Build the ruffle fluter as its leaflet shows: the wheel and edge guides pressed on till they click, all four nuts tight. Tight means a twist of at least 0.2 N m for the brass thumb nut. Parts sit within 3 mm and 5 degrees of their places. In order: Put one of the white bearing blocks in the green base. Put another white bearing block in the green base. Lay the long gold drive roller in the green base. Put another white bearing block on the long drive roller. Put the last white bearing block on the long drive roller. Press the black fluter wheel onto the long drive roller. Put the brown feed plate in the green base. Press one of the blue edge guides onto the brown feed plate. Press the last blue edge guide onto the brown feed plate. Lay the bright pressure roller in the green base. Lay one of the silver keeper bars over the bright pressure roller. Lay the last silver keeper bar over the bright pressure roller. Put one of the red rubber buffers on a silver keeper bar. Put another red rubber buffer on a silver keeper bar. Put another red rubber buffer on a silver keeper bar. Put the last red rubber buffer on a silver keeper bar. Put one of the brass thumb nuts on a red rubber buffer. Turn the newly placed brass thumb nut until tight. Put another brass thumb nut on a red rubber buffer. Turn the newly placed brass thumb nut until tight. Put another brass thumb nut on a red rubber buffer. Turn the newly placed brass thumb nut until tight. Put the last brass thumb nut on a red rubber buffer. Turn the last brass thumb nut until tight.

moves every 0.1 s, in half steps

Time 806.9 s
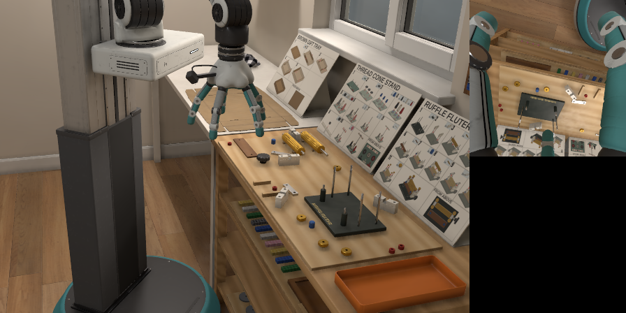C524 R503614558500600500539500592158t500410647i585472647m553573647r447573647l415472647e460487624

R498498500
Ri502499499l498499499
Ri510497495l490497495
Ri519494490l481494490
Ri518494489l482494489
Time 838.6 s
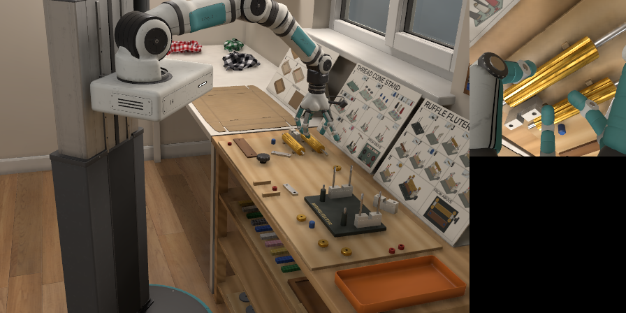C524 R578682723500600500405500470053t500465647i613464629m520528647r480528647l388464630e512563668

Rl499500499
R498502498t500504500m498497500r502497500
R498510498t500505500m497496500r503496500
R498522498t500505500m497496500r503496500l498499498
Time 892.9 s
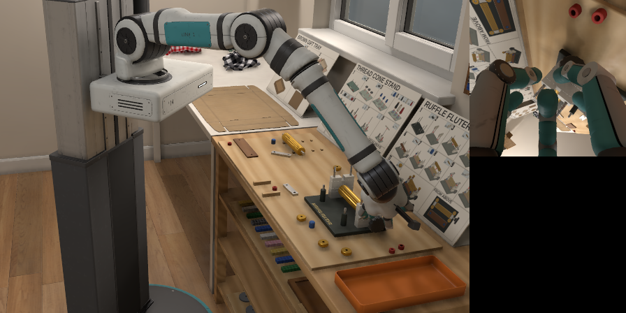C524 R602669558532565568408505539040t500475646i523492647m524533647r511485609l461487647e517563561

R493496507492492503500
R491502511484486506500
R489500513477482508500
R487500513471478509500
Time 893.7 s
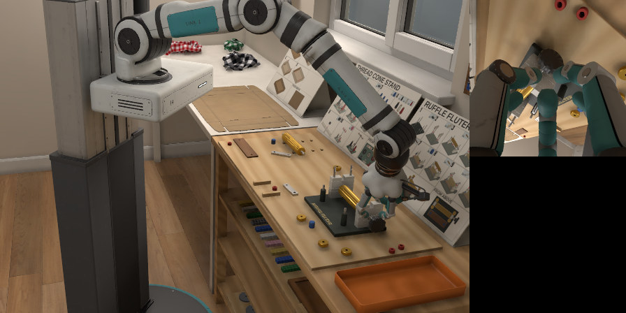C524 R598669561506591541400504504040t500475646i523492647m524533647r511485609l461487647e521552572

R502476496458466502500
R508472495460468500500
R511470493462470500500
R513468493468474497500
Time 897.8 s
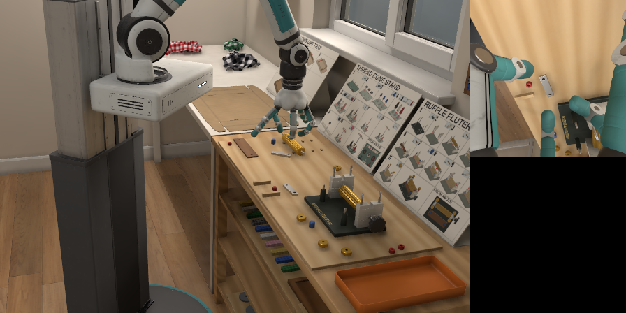C524 R547659659501600499568499427054t500464638i610464632m520528635r480528636l387463629e498510634

R436504609502436502500t500504496
R438512609502438500500t500501501i502500498m498497499r502498499l501501501
R438530609502438500500t500499501i503499497m500499500r499500500l500500501
R438552611502438502500t500501499i503499497r500499500
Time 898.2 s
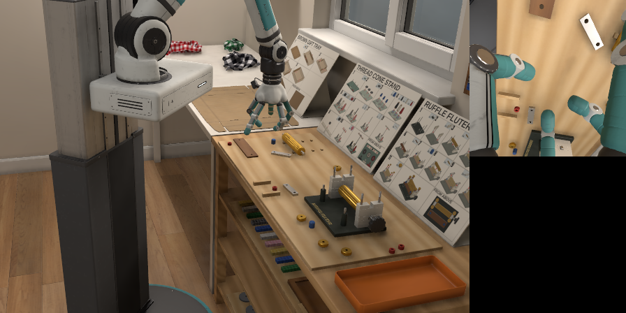C524 R534664683501600499595499467052t500464638i610464632m519526635r480527635l388463629e493513648

R440566610500438502500t500501497m501501500r499501500
R440574608500436500500i504499496
R442574602502440500500
R448572589502448502500
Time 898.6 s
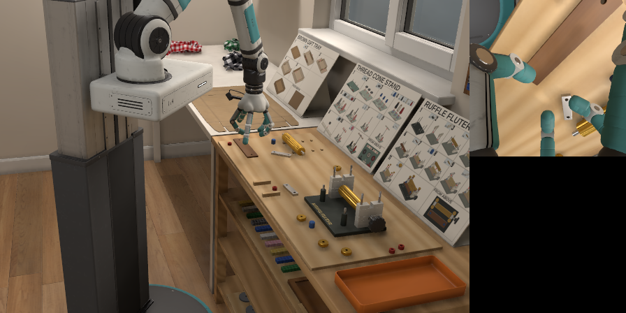C524 R521680706501600499599500513052t500466635i610464632m520527635r480528635l388463629e491526667

R460560568502462502500
R474542545504476500500
R488522523504486500500
R497506508
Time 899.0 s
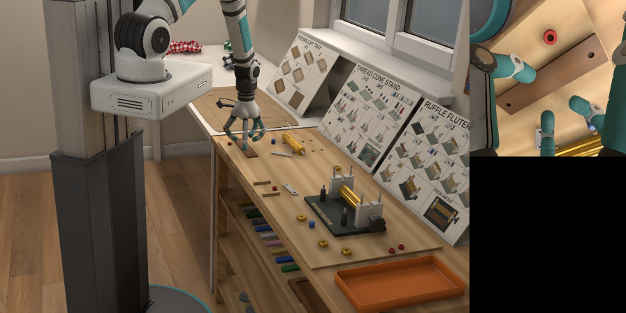C524 R517688715500600500595500530052t500466635i610464632m520527635r480528635l388463629e489535675

hold
R500498498500500500500
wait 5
R502500498
hold
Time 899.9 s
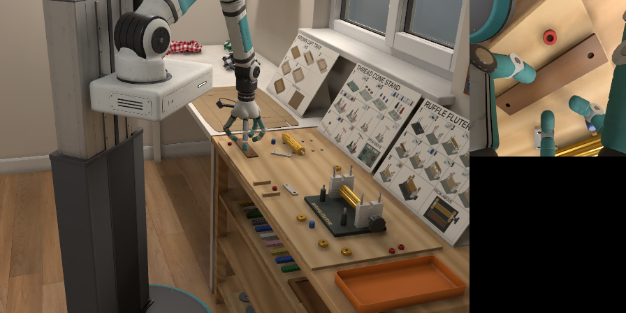C524 R517689715500600500595500530052t500466635i610464632m520527635r480528635l388463629e489536676

R500498498
hold
hold
R500506498
R500516500
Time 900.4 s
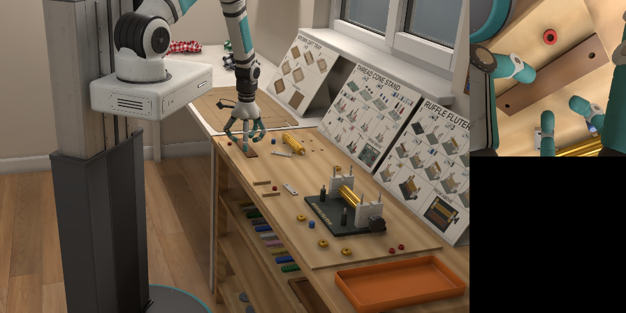C524 R517690715500600500595500530052t500466635i610464632m520527635r480528635l388463629e490536676

R502528500
R502532500500502500500
R500528498
R500520500
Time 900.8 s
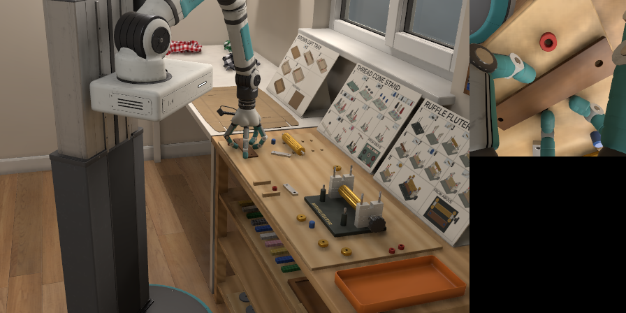C524 R517696716500600499596500529052t500466634i610464632m520527635r480527635l388463629e491541678

R500510500502500500500
Rt500500501
Rt500500502
Rm501501501r500501501
Rt500502500i503499497m499499499r502498499
R500506498t500505498m497496498r504496498
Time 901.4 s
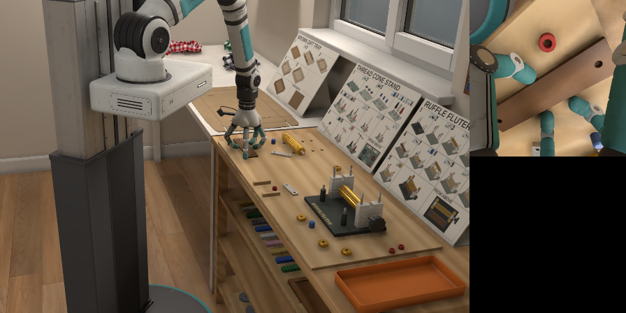C524 R517696716500600500596500529051t500467634i610464631m520527634r480527634l388463629e492542678

hold
Rr503497499
Rt500497501i502499498m497496500r503496500
Rt500498502m499499500r500499500
Rt500502499i499500500m498497498r501498498l504501503
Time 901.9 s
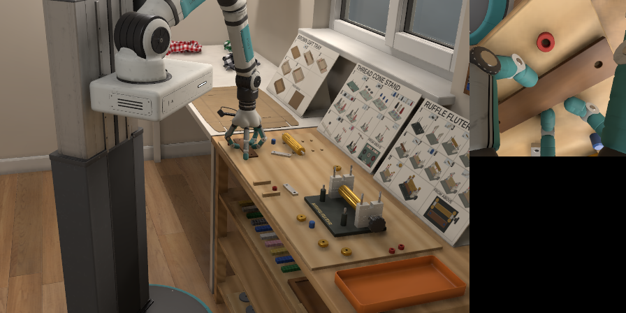C524 R518697716500600500596500529042t500469632i611464631m516523632r484523632l388463630e492542678

Rt500507498i496501503m497496497r502496497l506502505
Rt500507497i494502505m497495497r503495497l506502505
Rt500507496i495502504m497494497r503494497l506502505
Rt500508496i497501502m497493497r504493497l506502505
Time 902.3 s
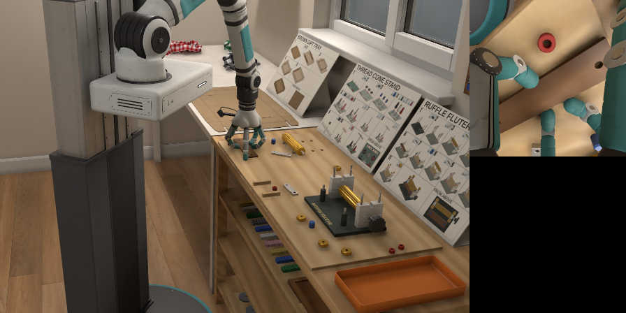C524 R517697716500600500596500529040t500471632i601467639m516523632r484523632l392465633e492542678

Ri499501501l506502505
hold
Ri503499498r503493497l497499498
Rl495498495
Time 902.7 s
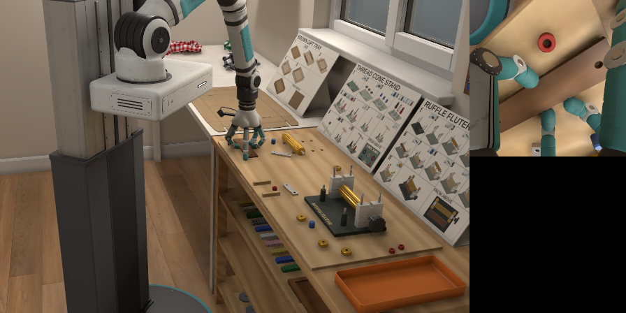C524 R518697716500600500596500529040t500470632i601467639m515522632r485522632l391464633e492542678

Ri503499498l497499497
Rl497499498
Ri503499498l497499498
hold
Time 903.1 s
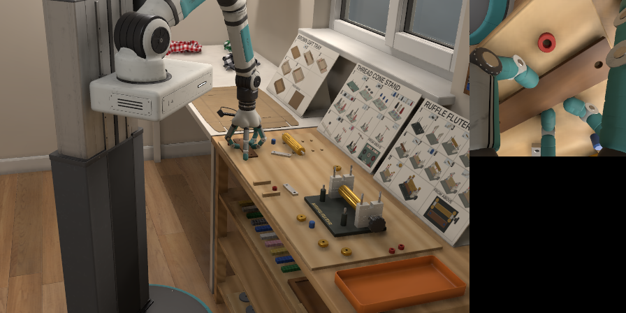C524 R518697716500600500596500529040t500470632i603467638m515522632r485522632l389463630e492542678

Ri503499498l498500498
Rl498499498
hold
hold
R498486498
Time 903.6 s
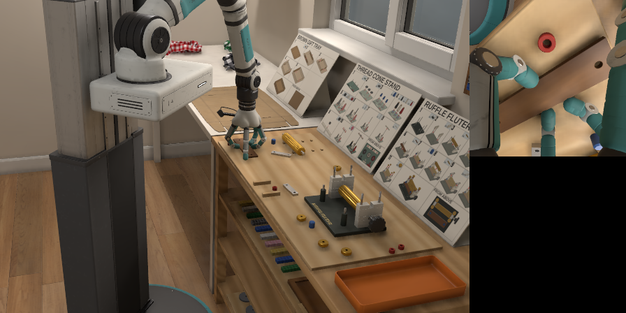C524 R518697716500600500596500529040t500470632i604466637m515522632r485522632l387463629e492542678

R499468494
R508442481
R519422464
R530412437
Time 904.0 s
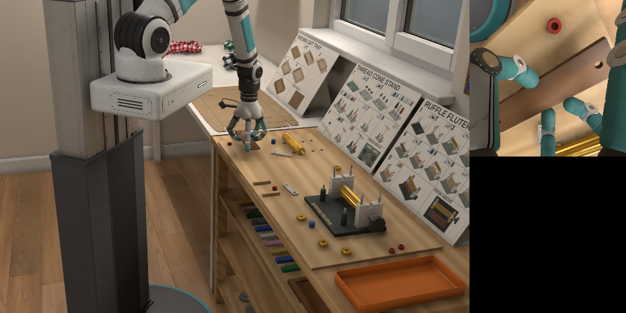C524 R519686712500600500596500529040t500471632i604466637m515522632r485522633l387463629e491532673

R542410414
R550414397
R553422388498502500500
R555442384
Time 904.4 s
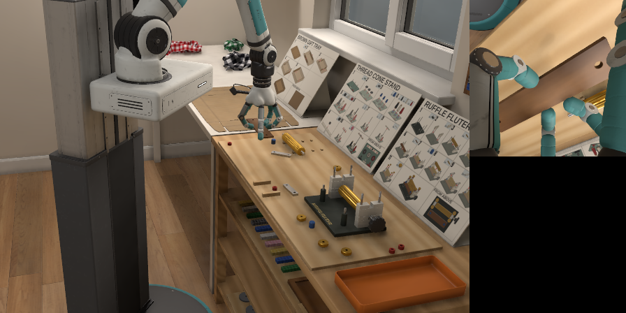C524 R530667691500600501596500529040t500471632i604466637m515522632r485522633l387463629e492516655

R557466384
R557486382
R557496382
R557498384
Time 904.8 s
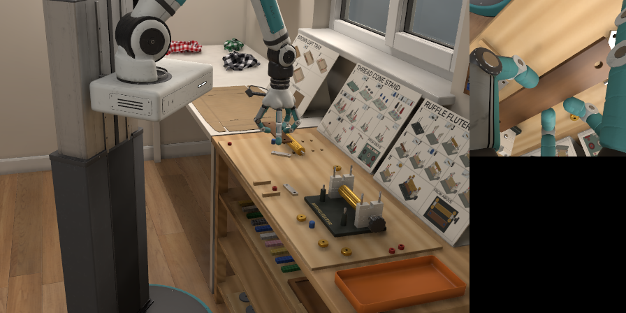C524 R542663666500600501596500528040t500471632i604466637m515522632r485522633l387463629e497512640

R557498384
R557500382498502500500
R555500382
R555500384
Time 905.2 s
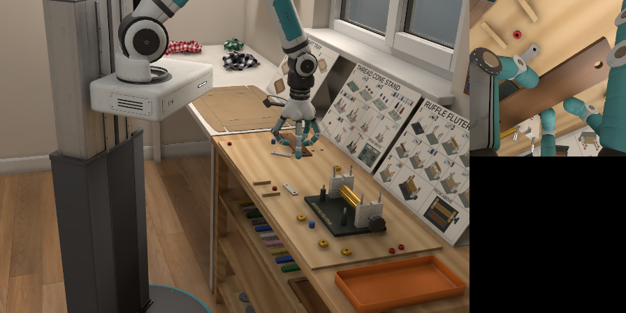C524 R555663640499600501596501528040t500471632i604466637m515522632r485522633l387463629e504513626

R557500384
R555500382
R555502384
R553516388
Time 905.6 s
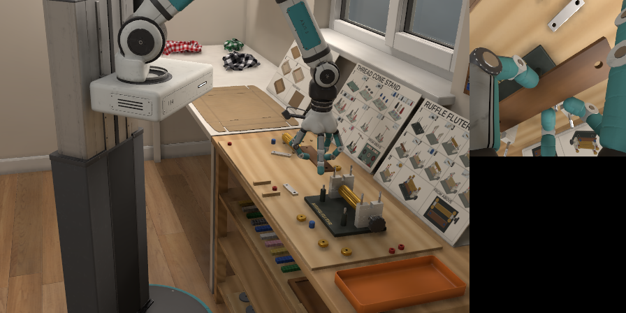C524 R567663615499600501596501528040t500471632i604466637m515522632r485522633l387463629e509516613

R550534397498502498500
R538550418
R525558443
R513550469
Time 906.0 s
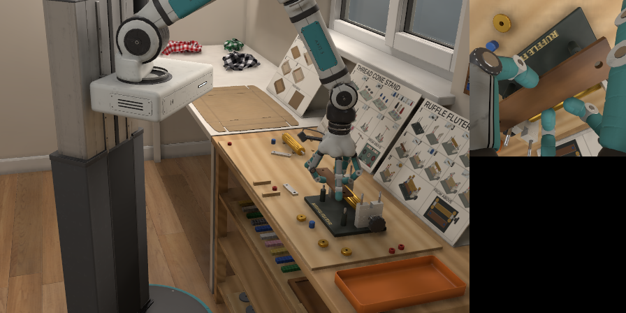C524 R576673597499600500596501527040t500471632i604466637m515522632r485522633l387463629e518527603

R505532487
R500514496
hold
hold
